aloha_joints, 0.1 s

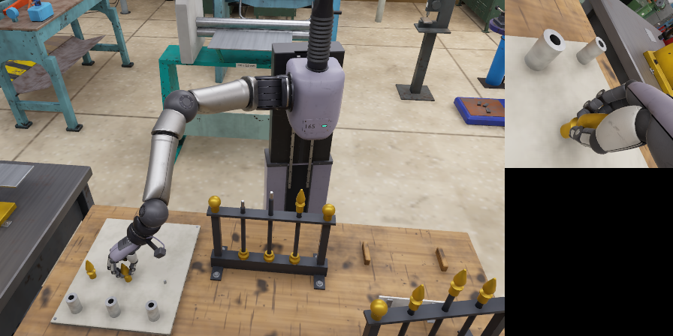R joints 117 61 20 70 76 49 -82, 484 -557 34, 0 0 -100, 23 -97 0, 9, tips 14 32 104, 18 54 104, 3 54 103, -8 34 56. Torso joints 829. Base. Camera 1177 -276 906, -79 6 -61, 7 100 0
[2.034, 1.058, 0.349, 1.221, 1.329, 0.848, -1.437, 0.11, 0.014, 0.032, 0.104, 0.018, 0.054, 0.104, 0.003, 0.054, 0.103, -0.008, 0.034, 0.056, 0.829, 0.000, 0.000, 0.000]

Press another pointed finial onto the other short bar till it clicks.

[2.044, 1.061, 0.347, 1.222, 1.330, 0.854, -1.445, 0.00, 0.013, 0.048, 0.098, 0.018, 0.048, 0.103, 0.003, 0.048, 0.101, -0.009, 0.034, 0.055, 0.829, 0.000, 0.000, -0.001]
